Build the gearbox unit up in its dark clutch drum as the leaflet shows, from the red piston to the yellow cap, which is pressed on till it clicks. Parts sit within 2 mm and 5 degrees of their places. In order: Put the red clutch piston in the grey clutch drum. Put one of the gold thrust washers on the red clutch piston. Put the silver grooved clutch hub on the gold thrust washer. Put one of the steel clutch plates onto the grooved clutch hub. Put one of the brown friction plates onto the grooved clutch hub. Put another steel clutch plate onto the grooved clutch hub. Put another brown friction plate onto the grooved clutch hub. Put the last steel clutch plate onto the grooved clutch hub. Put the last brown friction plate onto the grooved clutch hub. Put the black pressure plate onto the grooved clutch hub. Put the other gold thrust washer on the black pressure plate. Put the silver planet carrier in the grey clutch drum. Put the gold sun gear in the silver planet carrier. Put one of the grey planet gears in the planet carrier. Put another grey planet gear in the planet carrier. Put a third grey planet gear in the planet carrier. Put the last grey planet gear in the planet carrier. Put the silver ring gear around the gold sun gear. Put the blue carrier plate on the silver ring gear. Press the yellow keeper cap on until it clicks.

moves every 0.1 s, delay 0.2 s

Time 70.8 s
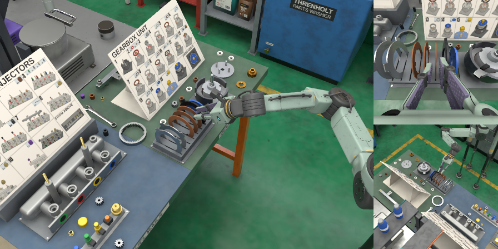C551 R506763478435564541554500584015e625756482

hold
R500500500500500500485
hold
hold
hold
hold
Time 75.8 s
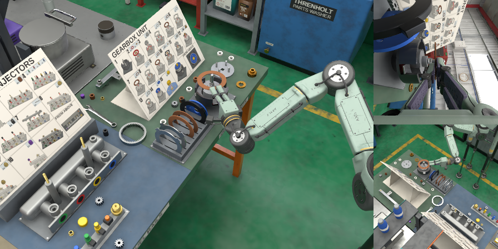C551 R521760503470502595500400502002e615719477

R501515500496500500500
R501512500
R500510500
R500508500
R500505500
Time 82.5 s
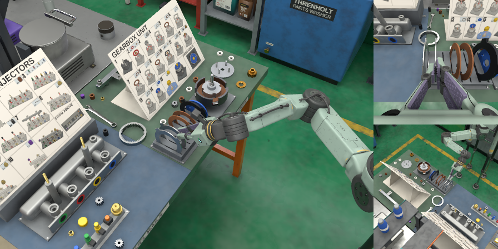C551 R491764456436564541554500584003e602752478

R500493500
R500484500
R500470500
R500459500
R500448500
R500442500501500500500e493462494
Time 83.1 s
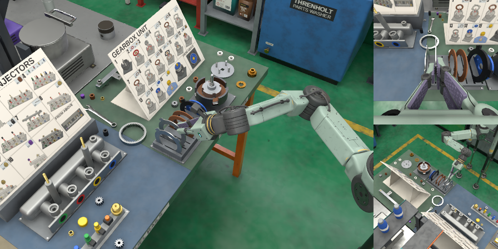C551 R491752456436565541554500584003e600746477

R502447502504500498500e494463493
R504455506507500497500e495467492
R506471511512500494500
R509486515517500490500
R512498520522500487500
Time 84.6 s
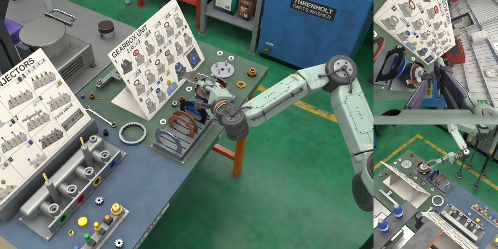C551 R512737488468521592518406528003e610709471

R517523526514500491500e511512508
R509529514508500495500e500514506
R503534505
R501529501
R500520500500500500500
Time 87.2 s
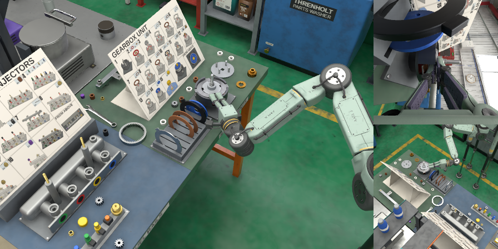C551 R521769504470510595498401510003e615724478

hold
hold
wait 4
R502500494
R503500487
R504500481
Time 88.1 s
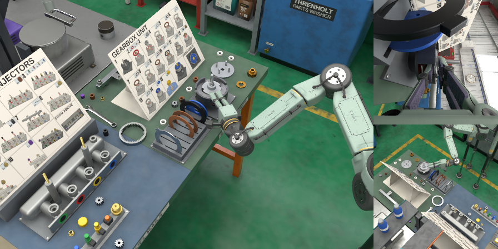C551 R522769504470510595498401510012e615724478

R505500476
R506499473499500500500
R506499473497501502503
R504497476493501505503
R501495481488501508500
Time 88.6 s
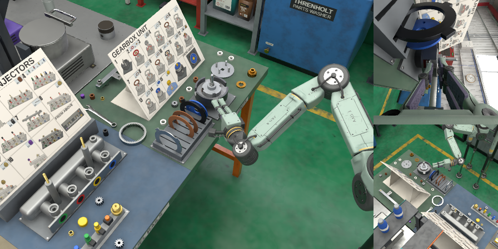C551 R524769493469510595498401510012e613724477

R499493488483501511500e511496502
R497492492478501514500e517497503
R496489492476501516500e521508506
R495490493475501517500
R495489493475501517500
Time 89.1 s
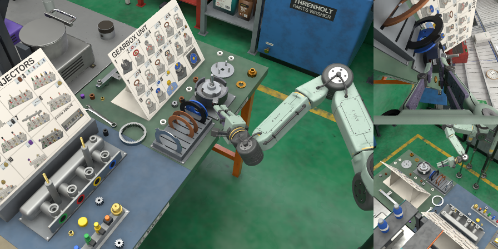C551 R524765483467532589519410540015e618726479

R495489493475501517500
R495489492476501517500
R495489493476501517500
R495489493475501517500
R495489493476501516500
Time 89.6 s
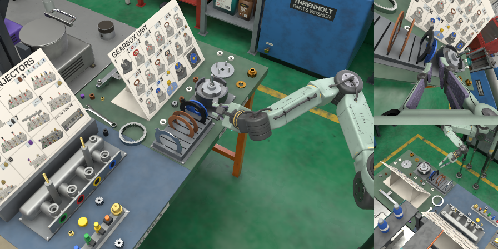C551 R521759479453557568544448573015e628740482

R495490493479501514500
R496492495482500512500
R497494496487500509500
R498497498492500506500
hold
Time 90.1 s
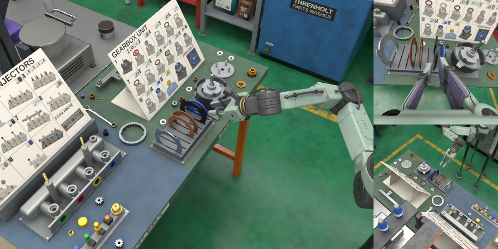C551 R519754475438565544553494584015e632753483

R500500499
hold
R500500500
hold
hold
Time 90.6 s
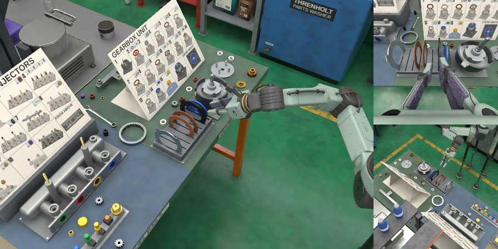C551 R518753475435564541553500585015e632754483

hold
R496502498
R491504495
R484508492
R479511490500501500500
R477513491
R478514495
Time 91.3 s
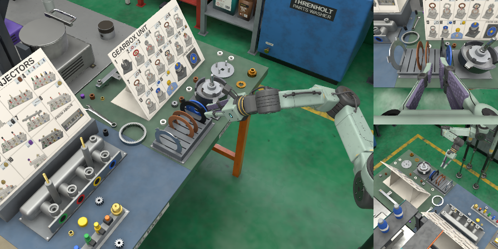C551 R513756472435564541554500584015e626754483

R482513501
R487512505
R491509505
R494507504
R496503502
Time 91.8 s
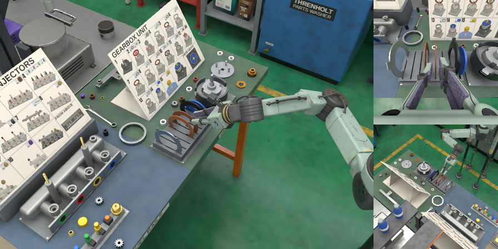C551 R503763472436564542554500584015e619757482

hold
R500500500
R501500500500500500485
hold
hold
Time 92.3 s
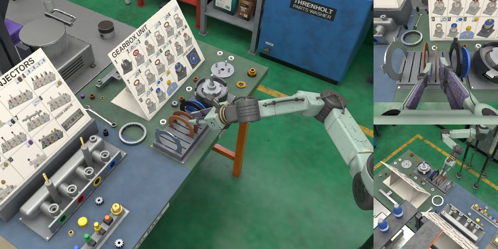C551 R502764473436564541554500584015e619757482

hold
hold
hold
hold
hold
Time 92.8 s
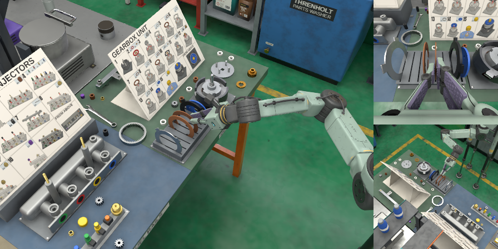C551 R502764473436564541554500584003e619757482

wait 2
R500494500
R500486500
R500474500
R500464500
R500454500
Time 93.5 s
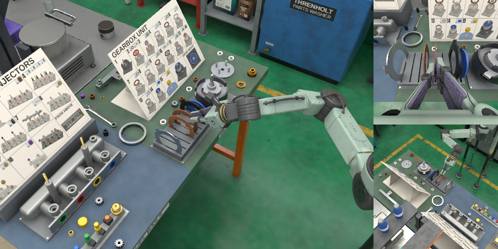C551 R502761473436564541554500584002e618756482

R500447500e492466498
R500447501502500500500
R501452502504500499500
R502464504508500496500
R504477506512500493500
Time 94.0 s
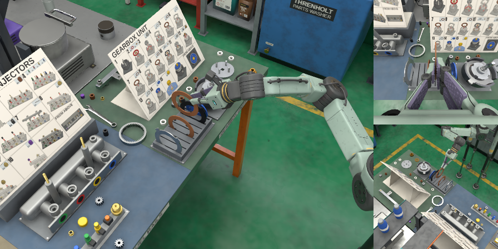C551 R502736473436564542554499584002e614740481

R505492509518500490500
R507501512522500487500
R508506513524500485500
R509508513526501484500
R509508513525501484500e503476493
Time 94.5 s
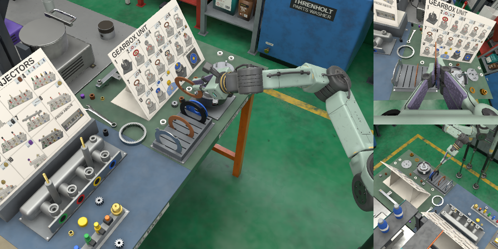C551 R505726478448559561550463578002e612723477

R509508515525500484500
R511511518525500484500
R513514520525500485500
R515517524525500484500
R517520527525500484500
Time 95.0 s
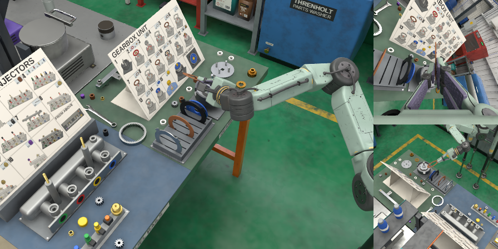C551 R510731485462540584534422553002e613714474

R518522528524500485500
R517521526522500486500
R512520520516500489500
R509522515512500492500
R505529508506500496500
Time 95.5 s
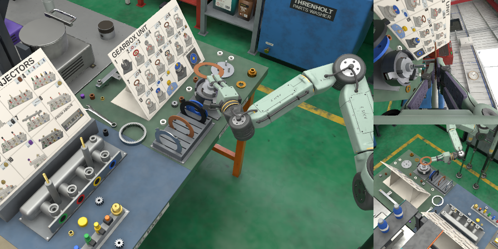C551 R520743500470506595505400508002e618709473

R502534502
R500528499
R500517500
R500508500
hold
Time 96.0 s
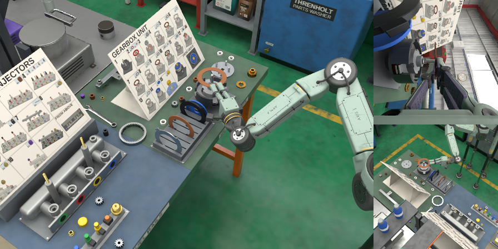C551 R521757503470500595500400500002e614716475

hold
hold
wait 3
R500504500498500499500
R500508501495501499500
R500512501494501499500
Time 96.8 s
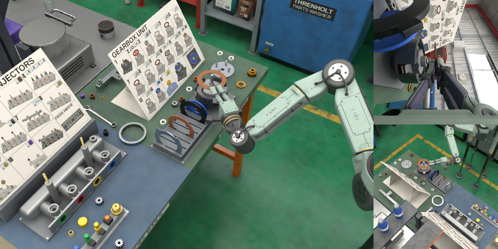C551 R521759503470501595500400501002e614717476

R500514501495500499500
R500514501497500499500
R501512500
R500509499
R500507500
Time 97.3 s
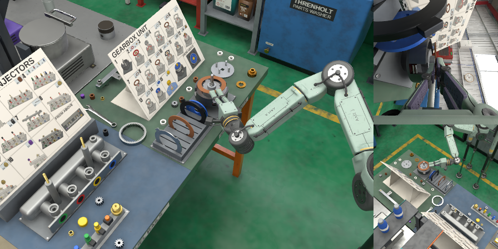C551 R521766504471509595498400509002e614720477

R500505500
hold
hold
hold
R500499501500500500510
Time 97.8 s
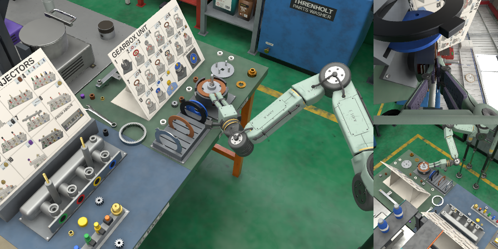C551 R521768503471509595498400509002e613721477

R500499501500500500506
R500500500
hold
hold
hold
hold
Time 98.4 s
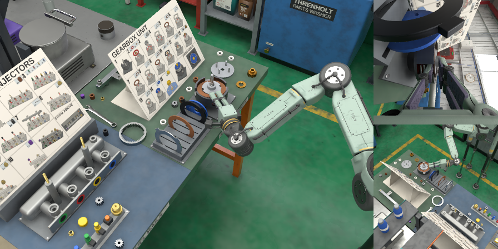C551 R521768504471509595498400509012e613721477

hold
R502500494
R503500488
R504500481
R505500477
R505499473499500501500
R504499471497500502503
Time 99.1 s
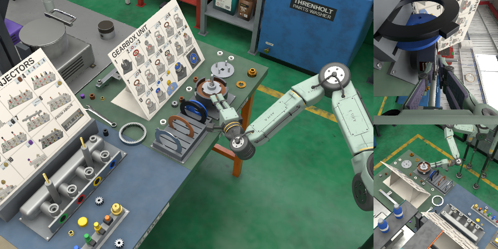C551 R523768497471509595498400509012e612721477

R501497471492500505503
R497495473488501508503
R492493476483501511500
R488492478478501514500e500501500
R486490478476501516500e502500501
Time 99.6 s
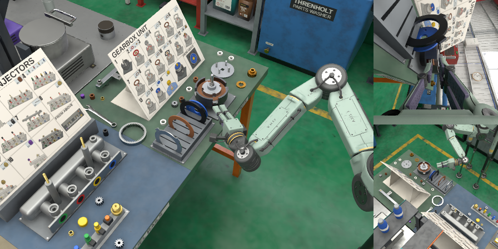C551 R524767483470518594506402520015e609723477

R486489478476501517500e502508502
R486490478475501517500e504505502
R485489477475501517500e504504502
R485489476475501516500e503515505
R485490477476500516500
